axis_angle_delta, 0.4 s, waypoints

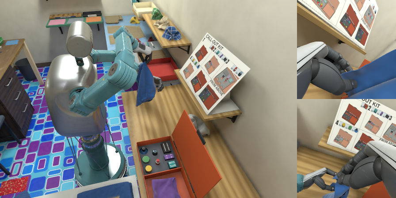R 431 -21 464, 8 29 -95, 96 -26 0, 0, tips 14 39 125, 21 46 124, 4 47 125. L 493 -55 272, -24 -97 -7, -97 24 0, 15, tips 15 -32 125, 21 -62 125, 4 -62 125. Base. Camera 234 -949 1012, 17 73 -66, 97 -23 0

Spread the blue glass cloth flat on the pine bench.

right position: 0.0 0.0 0.0; rotation: 0.19 0.26 -0.95 0.1; thumb: 0.5 3.1 -1.4; index: -0.2 -1.7 -0.9; middle: 0.1 -0.9 -0.5
left position: 0.0 0.1 -0.2; rotation: 0.83 -0.55 0.08 0.1; gripper: 1.5; thumb: 0.0 0.0 0.0; index: 0.0 0.0 0.0; middle: 0.0 0.1 0.0
base: 0.0 0.0 0.0
